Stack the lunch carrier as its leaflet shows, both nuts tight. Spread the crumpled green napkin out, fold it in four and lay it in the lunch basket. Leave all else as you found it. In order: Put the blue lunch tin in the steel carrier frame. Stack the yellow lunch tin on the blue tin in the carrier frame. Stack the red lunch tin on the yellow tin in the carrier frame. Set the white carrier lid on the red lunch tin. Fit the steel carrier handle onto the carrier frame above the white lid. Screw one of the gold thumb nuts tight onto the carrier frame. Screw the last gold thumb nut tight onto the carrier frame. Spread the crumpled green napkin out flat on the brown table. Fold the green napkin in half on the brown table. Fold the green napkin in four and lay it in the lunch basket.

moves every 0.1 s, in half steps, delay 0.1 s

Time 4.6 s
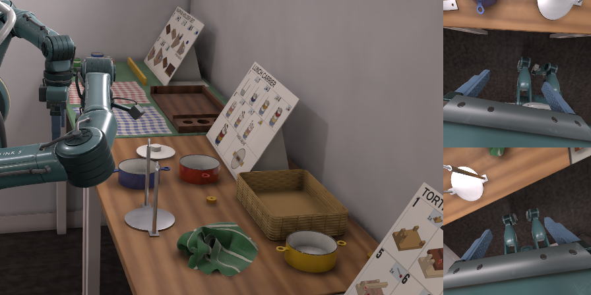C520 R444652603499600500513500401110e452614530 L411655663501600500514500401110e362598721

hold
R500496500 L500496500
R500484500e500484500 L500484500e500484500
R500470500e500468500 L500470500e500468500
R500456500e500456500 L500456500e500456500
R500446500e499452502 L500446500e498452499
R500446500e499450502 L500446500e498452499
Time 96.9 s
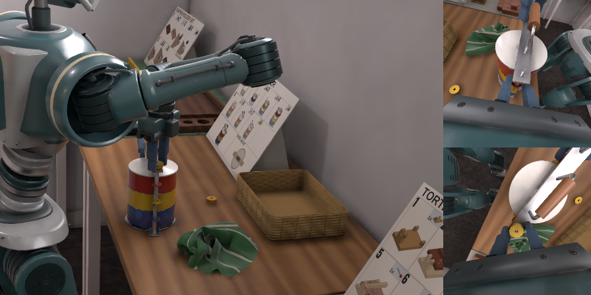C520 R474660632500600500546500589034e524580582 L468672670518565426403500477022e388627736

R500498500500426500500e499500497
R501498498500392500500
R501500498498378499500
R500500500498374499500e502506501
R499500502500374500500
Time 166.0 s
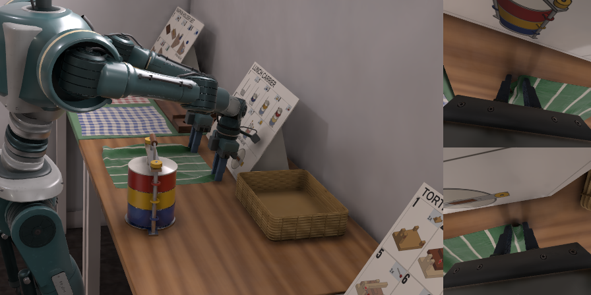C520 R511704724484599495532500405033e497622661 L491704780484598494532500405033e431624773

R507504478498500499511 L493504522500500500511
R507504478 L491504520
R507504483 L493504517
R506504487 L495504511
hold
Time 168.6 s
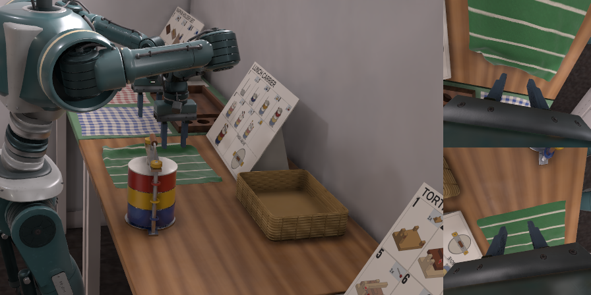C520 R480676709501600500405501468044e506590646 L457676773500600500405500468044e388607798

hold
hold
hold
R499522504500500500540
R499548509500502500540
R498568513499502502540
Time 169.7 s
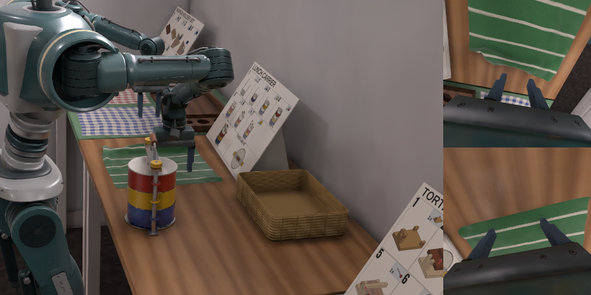C520 R479700714500600500405500470100e504605655 L457676773500600501405500468044e388606798

R498534503
R500526500
R505516489
R508508477 L501502498
R511508469 L504502486
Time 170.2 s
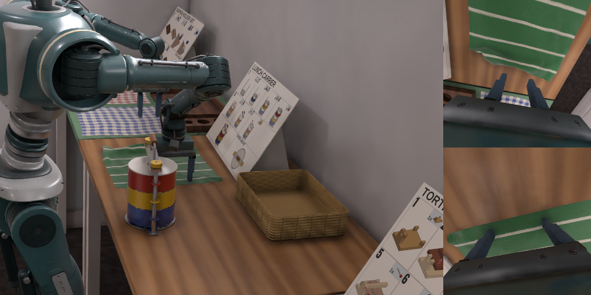C520 R479705712499600500405499470100e504608654 L457676773500600501405500468044e388606798

R510508468 L509500472
R511508466 L511498466
R511508466 L511500469
R512508467 L508500481
R512508467 L504500491
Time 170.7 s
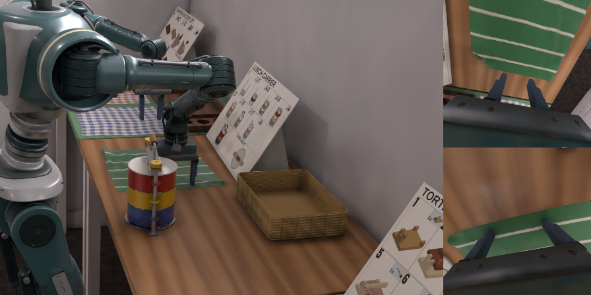C520 R481704705499600501405499470100e506607648 L459676766500600501405500468044e393607797

R511508466
R510508471
R506508480
R505508489
hold
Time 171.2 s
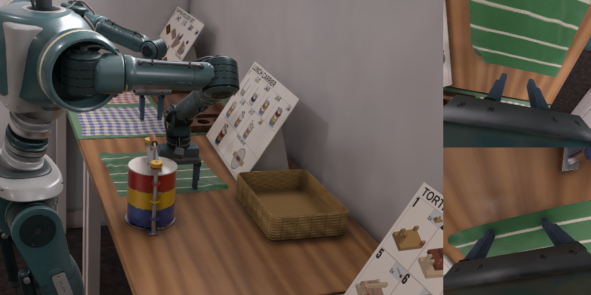C520 R483704700499600500405499470100e508606644 L459676766500600500405500468044e393607797

hold
hold
R503492495 L503524499500502500500
R502476494498500499490 L503550499
R497476498501502498490 L502570497500504500500e512520496
R494488498501502498460 L502578497498506499500
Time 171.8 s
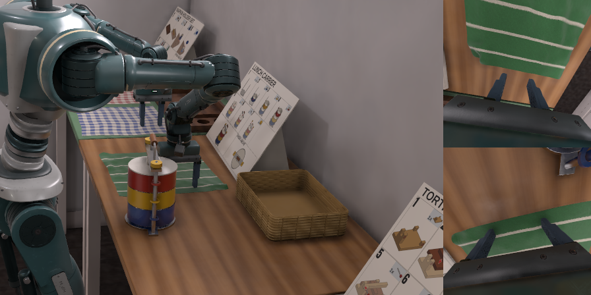C520 R483701699500600500404500471090e508603643 L459685766500600500405500469044e394610796

R493498496500502500460 L502580497498506499500
R495500497500502500463 L501578498500506500500
R495500497500502500500 L501562498
R495502497500502500500 L501544498
R497510498500504500500 L501530498
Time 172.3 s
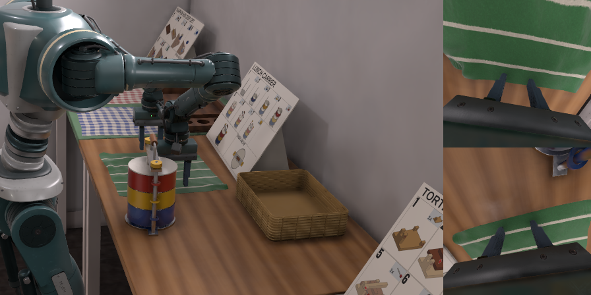C520 R482701699500600500404500472045e508603643 L460702765500600500404500473044e398618794

R498518499 L501526498
R500520500 L500514500
R500518500500500500489 L499506502500500500490
L497508501
R502506501500498500490 L497508501499498502490
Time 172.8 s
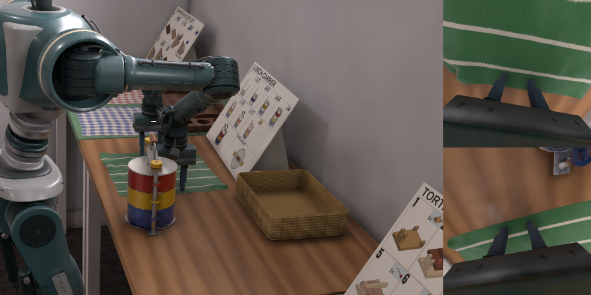C520 R481704698500600500404500474033e508606643 L460705765500600501404500473036e398619794

R502506501500498500490 L497506501499498502490
R503506499500498500490 L499506502500498500490
R503506499498496499490 L497508501500496500490
R503506499498496499490 L497508501499496502490
R502506501500498500493 L497508501499496502491
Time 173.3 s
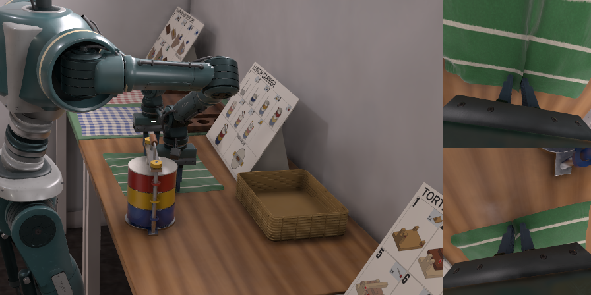C520 R481704699500600500404500471012e508606644 L460705765500600500404500471015e398619794

R503506499500498500494 L499506502500498500493
R501506498500496500500 L497508501500498500495
hold
R499506497500498500500 L499506502499496502500
R499506497500498500500
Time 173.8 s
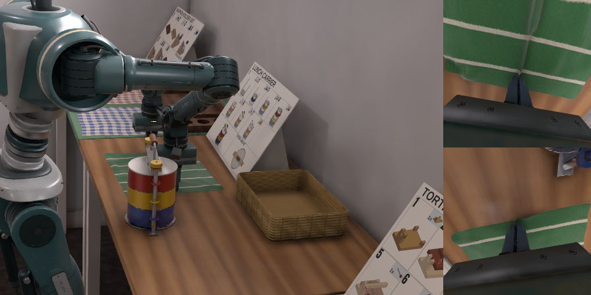C520 R481704699500600500405500469003e508606644 L460705765500600500405500469002e398619794

hold
hold
R499486497 L499486502
R499464497e502470494 L499464502e496492502
R500438500500500500495e502454489 L500438500e489466509
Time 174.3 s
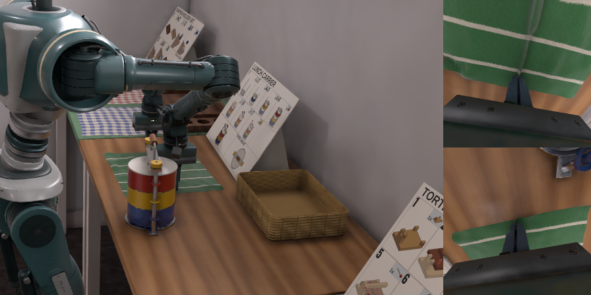C520 R481701698500600500405500468003e508603643 L460701765500600500405500468002e397618794

R500426500e502450487 L498426499
R499420502e501450484 L499420502
R498422499e499454483 L499422502
R493422500e498452482 L493422500500502500500
R482426498500502500500e496454485 L482426498
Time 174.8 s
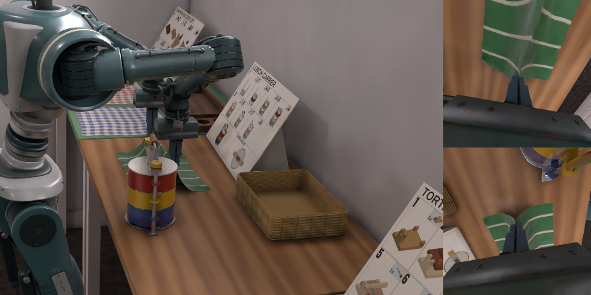C520 R481681698500600500405500468002e508590638 L459681765500600500405500469002e394608797

R463432494e493456493 L462432496
R442438493e489460505 L442438493
R422452491e487466520 L420452490
R410462488e484470530 L410464488
R408470486e482474538 L409472489
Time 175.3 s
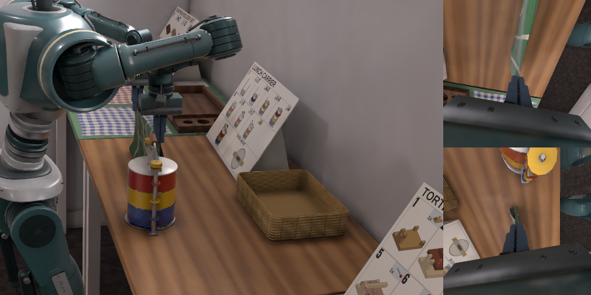C520 R465667696501600500405501469002e505580641 L443667763500600500405500469002e378603798

R416474489e483478537 L416476489
R433480491e483484532 L435480490
R454488493e487488523 L454486493
R478494497 L476492496
R491498499
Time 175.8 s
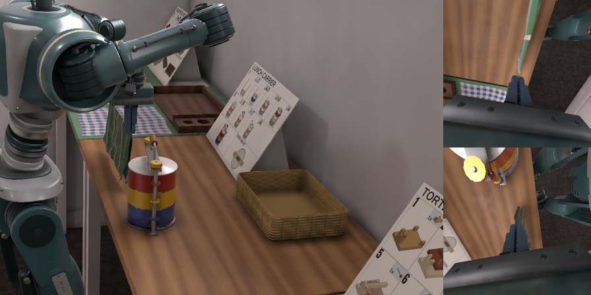C520 R450662694501600500405500469002e501576648 L428662761500600500405500469002e363602797

hold
L502502501
hold
hold
hold
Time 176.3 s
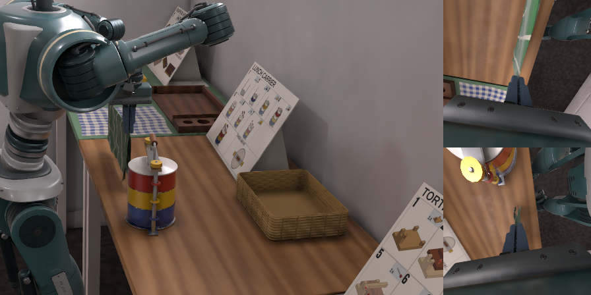C520 R450662694500600500405500469002e501576649 L428662761500600499405500469002e363602797

hold
hold
hold
hold
hold
